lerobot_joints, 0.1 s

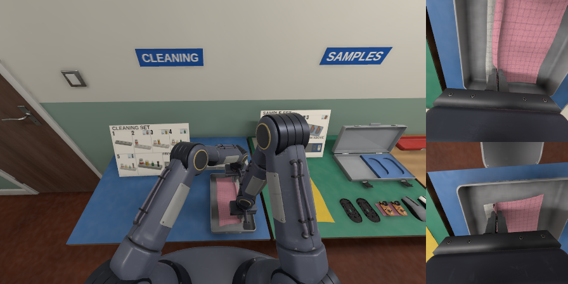R joints -23 55 -19 127 -55 5 66, 328 -136 24, 0 1 -100, -3 100 1, 2. L joints -29 84 5 56 -28 54 52, 521 -131 25, 0 0 -100, -3 100 0, 3. Torso joints 590. Base. Camera 55 -3 805, 70 -2 -71, -2 -100 0
{"right_j1.pos": -23.3, "right_j2.pos": 55.5, "right_j3.pos": -18.6, "right_j4.pos": 127.3, "right_j5.pos": -55.2, "right_j6.pos": 5.0, "right_j7.pos": 65.6, "right_grip.pos": 2, "left_j1.pos": -29.0, "left_j2.pos": 83.6, "left_j3.pos": 5.1, "left_j4.pos": 56.3, "left_j5.pos": -28.5, "left_j6.pos": 54.1, "left_j7.pos": 51.6, "left_grip.pos": 3, "t1.pos": 589.5, "forward.pos": 0.0, "left.pos": 0.0, "turn_left.pos": 0.0}

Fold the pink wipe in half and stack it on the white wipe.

{"right_j1.pos": -22.9, "right_j2.pos": 55.2, "right_j3.pos": -18.3, "right_j4.pos": 127.4, "right_j5.pos": -55.5, "right_j6.pos": 5.2, "right_j7.pos": 65.1, "right_grip.pos": 38, "left_j1.pos": -29.0, "left_j2.pos": 83.8, "left_j3.pos": 5.2, "left_j4.pos": 55.9, "left_j5.pos": -28.4, "left_j6.pos": 54.3, "left_j7.pos": 51.6, "left_grip.pos": 39, "t1.pos": 589.5, "forward.pos": 0.0, "left.pos": -0.1, "turn_left.pos": 0.0}
